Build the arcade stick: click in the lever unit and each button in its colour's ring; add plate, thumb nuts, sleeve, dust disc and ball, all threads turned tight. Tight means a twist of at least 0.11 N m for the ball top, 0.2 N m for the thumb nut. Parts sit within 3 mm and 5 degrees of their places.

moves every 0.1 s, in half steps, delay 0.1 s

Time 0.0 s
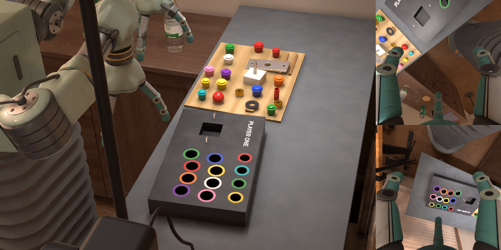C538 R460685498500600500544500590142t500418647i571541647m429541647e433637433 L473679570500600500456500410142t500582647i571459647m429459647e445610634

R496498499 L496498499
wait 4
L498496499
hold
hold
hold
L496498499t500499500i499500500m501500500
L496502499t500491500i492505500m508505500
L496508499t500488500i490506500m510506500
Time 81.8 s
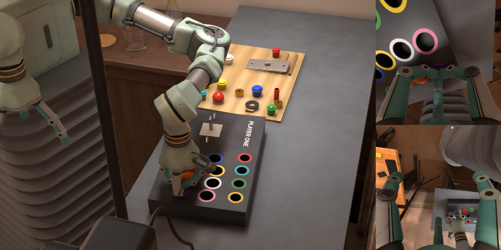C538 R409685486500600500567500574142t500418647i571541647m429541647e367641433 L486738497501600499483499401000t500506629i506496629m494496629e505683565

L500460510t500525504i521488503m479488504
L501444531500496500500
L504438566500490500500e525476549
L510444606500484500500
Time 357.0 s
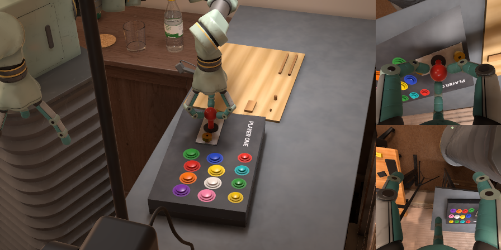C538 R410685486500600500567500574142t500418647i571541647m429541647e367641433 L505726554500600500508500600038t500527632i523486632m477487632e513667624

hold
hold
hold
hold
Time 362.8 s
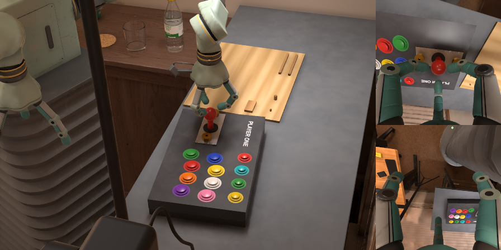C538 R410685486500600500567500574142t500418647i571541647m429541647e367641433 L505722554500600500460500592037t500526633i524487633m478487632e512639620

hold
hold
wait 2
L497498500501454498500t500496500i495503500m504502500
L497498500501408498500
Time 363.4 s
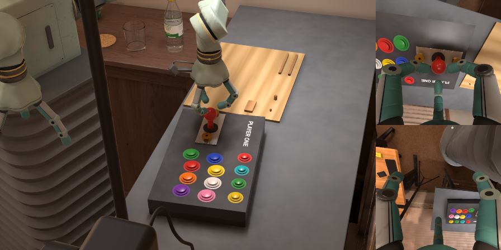C538 R410685486500600500567500574142t500418647i571541647m429541647e367641433 L505721554500600500459500591036t500526633i523487633m478487632e512639620

L497498500501366498500t500496500m504502500e504514498
L499498502500352500500t500496500i495503500m504503500
L499496502500348500500i495503500m504503500
L499498502500346500500t500497500i495503500m504503500
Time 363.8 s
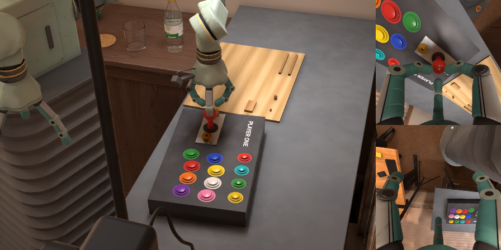C538 R410685486500600500567500574142t500418647i571541647m429541647e367641433 L505721554500600500411500546024t500521633i517490633m483490632e512641620

L496498502501346498500t500496500i495503500m504502500
L497498500501346498500t500496500i495503500m504502500
L497498500501346498500t500496499i495503499m504502500e503514500
L497498500500346500500t500495499i495503499m504502500
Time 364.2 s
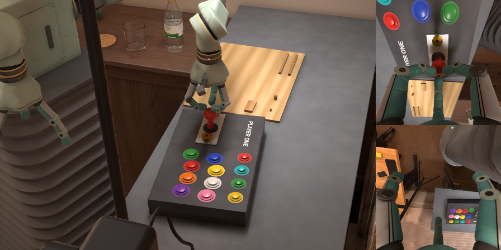C538 R410685486500600500567500574142t500418647i571541647m429541647e367641433 L505721554500600500406500465013t500516633i511494633m487493633e513644621

L497496500498346499500t500495500i495503500m504502500
L497496500501348498500i496502500m504502500
L497496500501348498500t500496500i496502500m504503500
L499498502501354498500t500495500m504503500
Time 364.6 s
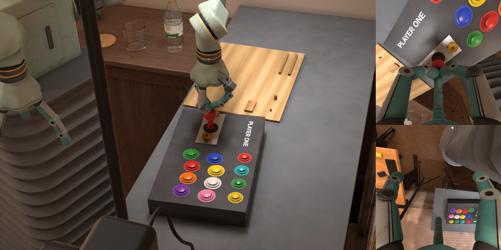C538 R410685486500600500567500574142t500418647i571541647m429541647e367641433 L505721554500600500463500407002t500511633i506497633m491495633e513647622

L499500502500392500500t500495500m505503500
L499504502t500495500
L496510502500476500500t500498498i495503497m504502497
L497518500t500497497i495503496m505503496
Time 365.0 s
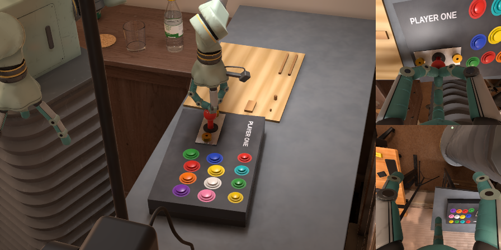C538 R410685486500600500567500574142t500418647i571541647m429541647e367641433 L505722554500600500519500402000t500508634i506496634m493496635e513650623

L497528500t500497497m505503496
L497536500t500496498i495503497
L499536502t500489493i485508489m515509489
Lt500482486i476514477m524514477
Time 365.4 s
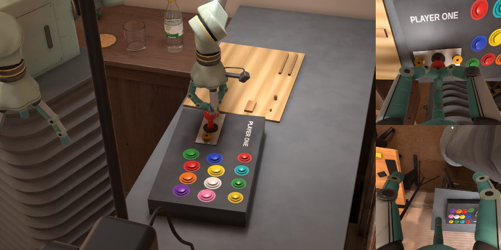C538 R409685486500600500567500574142t500418647i571541647m429541647e367641433 L505722554501600500521499402000t500508632i505497631m493496632e513651623

Lt500478481i472516469m528517469
Lt500478482m528516470
Li472517470
Li472517470
L499524504t500483486i475515475m525515475
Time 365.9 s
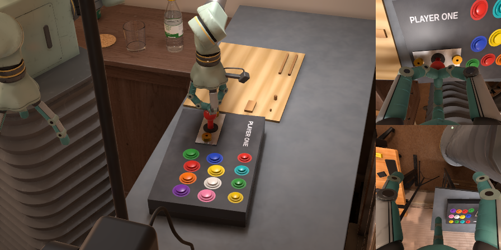C538 R409685486500600500567500574142t500418647i571541647m429541647e367641433 L505723554501600499521499402000t500506630i505496630m494496630e513651622

L499512504t500497495i490506490m510506490
L500502503t500514501i510495500m490495500
L499492502t500521504i518490502m483490502
L499484502500476500500t500519505
L495482504500432500500t500510502i513492504m484490505
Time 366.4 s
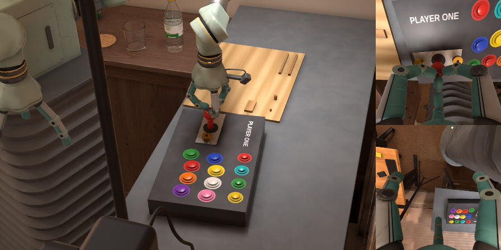C538 R410685486499600500567500574142t500418647i571541647m429541647e367641433 L505723554500600500521500402021t500521633i515491630m485492630e513651622

L495486504498388499500t500503499i505497501m493496501e500506497
L494494501500362500500m498499501
L497496500500352500500
L498498499500348500500
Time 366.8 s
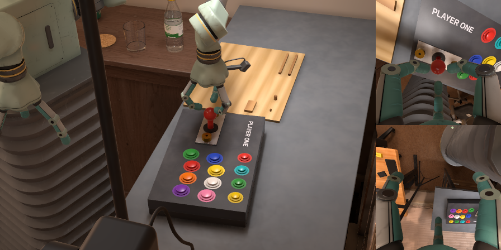C538 R409685486500600500567500574142t500418647i571541647m429541647e367641433 L505721554500600500570500429038t500527632i523487632m476486633e513652623

L500500500501372498500m501500500
L497506500501416498500
L496512502
L497518500500486500500
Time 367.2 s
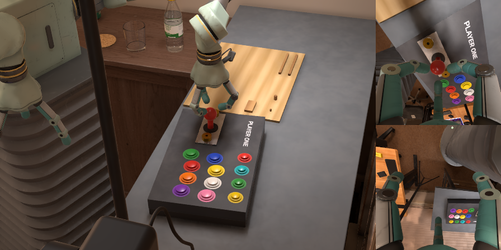C538 R410685486500600500567500574142t500418647i571541647m429541647e367641433 L505722554500600500599500483038t500527632i523487632m476486633e513655623

L497520500
L497518500
L497514500
L497508500
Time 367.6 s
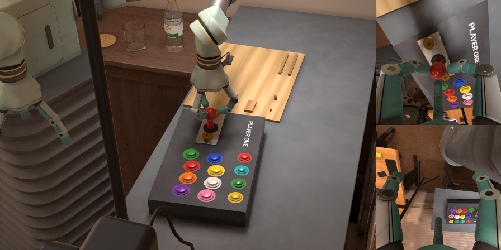C538 R410685486500600500567500574142t500418647i571541647m429541647e367641433 L505725554500600500599500489038t500527632i523487632m477486633e514657623

L497504500
hold
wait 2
Lt500495500i496502500m505503499
hold
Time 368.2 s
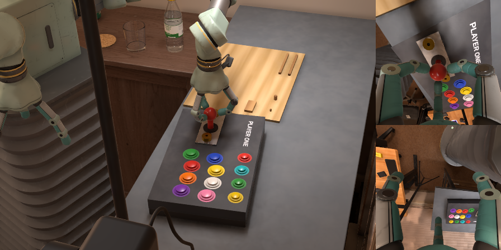C538 R410685486500600500567500574142t500418647i571541647m429541647e367641433 L505726554500600500599500489038t500527632i523487632m477486633e514658623

Li496502500m504503500
Lt500497500i496503500m504503500
Li501500500m504502500
Lt500501500i499501499m501501499
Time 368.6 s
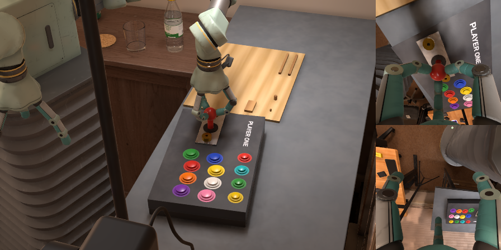C538 R410685486500600500567500574142t500418647i571541647m429541647e367641433 L505726554500600500599500489028t500522633i520488633m482489633e514658623

Lt500499498i495503497m504502497
Lt500498497i493504496m505503496
L499500502t500497498
L499502502
L499504502500510500500i494503497
L499504502500524500500m506503497
L499504502500540500500i493504496m507503496
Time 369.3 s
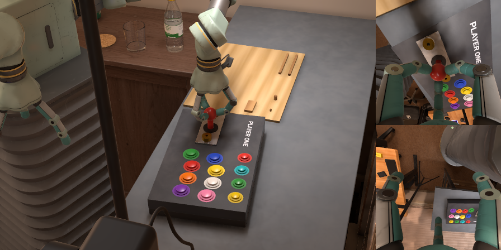C538 R409685486500600500567500574142t500418647i571541647m429541647e367641433 L505727554500600500599500487028t500522632i520489632m481490632e514658623

L500502500500548500500t500496498i493505496m508503496
L500502500500552500500i493506496m509503496
L500502500500554500500m510502496
L500502503500546500500i494508496m510501496
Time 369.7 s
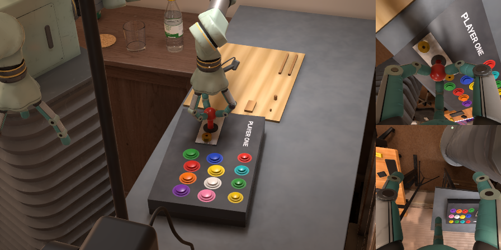C538 R409685486500600500567500574142t500418647i571541647m429541647e367641433 L505727554500600500593500463028t500522632i518486632m480492632e514657623

L500502503500532500500i495509496m511500496
Li495510496m511499496
hold
hold
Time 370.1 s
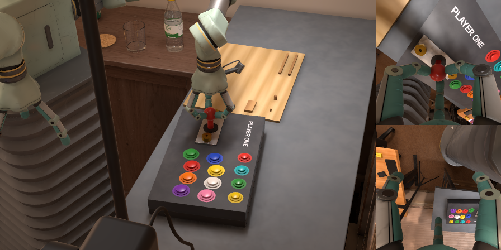C538 R409685486500600500567500574142t500418647i571541647m429541647e367641433 L505727554500600500586500448028t500522632i518486632m481492632e514657623

Li496511496
Lt500497499i497508497m507501497
Lt500499499i499503499m503500499
Lt500501500i500499500m499500500
Lt500502500i502498500m498499500
L499500502t500504500i503498500m497498500
Lt500505500i504498500m496498500
Lt500507501i507498501m492494501
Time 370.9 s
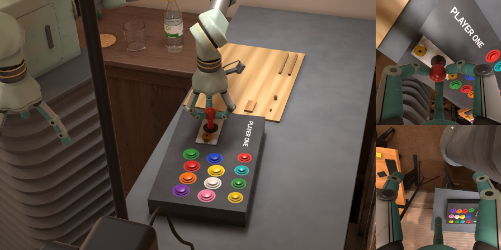C538 R410685486500600500567500574142t500418647i571541647m429541647e367641433 L505727554500600500585500448032t500524632i519485632m479490632e514657623

Lt500506501i506499501m493494501
Li505500501m496496501
hold
L497494500i502501500
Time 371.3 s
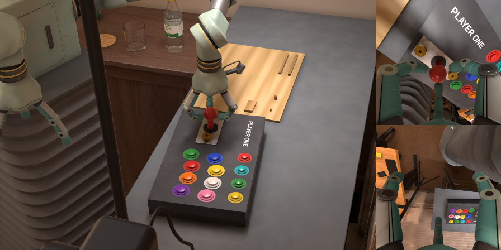C538 R410685486500600500567500574142t500418647i571541647m429541647e367641433 L505727554500600500585500448047t500531632i526483633m472484633e514657623

L497484500
L497466500e500480497
L495440504e498466503
L488416506e495452506
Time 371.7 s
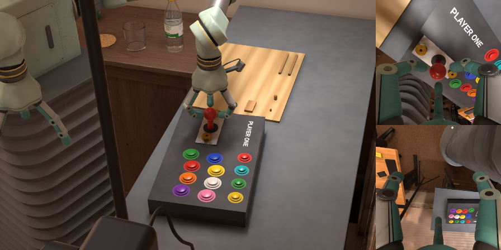C538 R410685486500600500567500574142t500418647i571541647m429541647e367641433 L505725554500600500585500448048t500532632i528484633m472484633e514656623

L473404515e493456512
L457402523e491456518
L444408533
L439418537
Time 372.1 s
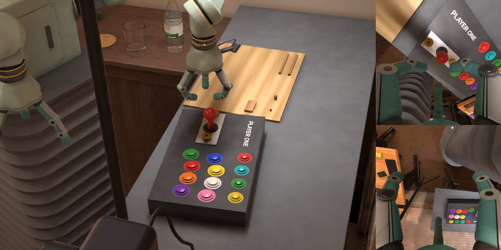C538 R410685486500600500567500574142t500418647i571541647m429541647e367641433 L501711556500600500585500448048t500532632i528484633m472484633e512649625

L444434533
L456450524
L473470515
hold
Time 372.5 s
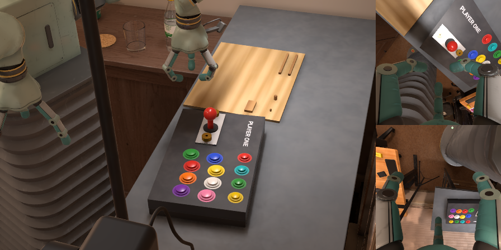C538 R410685486500600500567500574142t500418647i571541647m429541647e367641433 L493700561500600500585500448048t500532632i528484633m472484633e511644629

hold
hold
hold
hold
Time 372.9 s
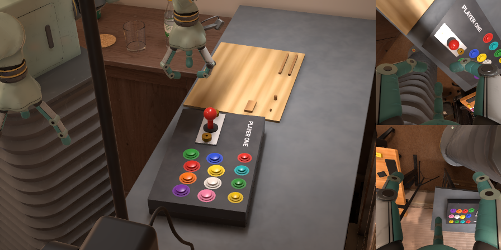C538 R410685486500600500567500574142t500418647i571541647m429541647e367641433 L492699562500600500585500448048t500532632i528484633m472484633e510643629

hold
hold
hold
hold
